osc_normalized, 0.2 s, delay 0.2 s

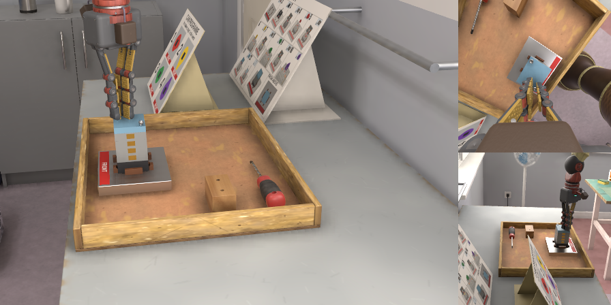R 472 207 135, 0 0 -100, -74 -67 0, 8. Base. Camera 616 -842 494, 5 92 -40, 100 -5 0

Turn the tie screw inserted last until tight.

[-0.017, -0.001, 0.000, -0.001, -0.002, -0.696, 0.99, 0.000, 0.000, 0.000]
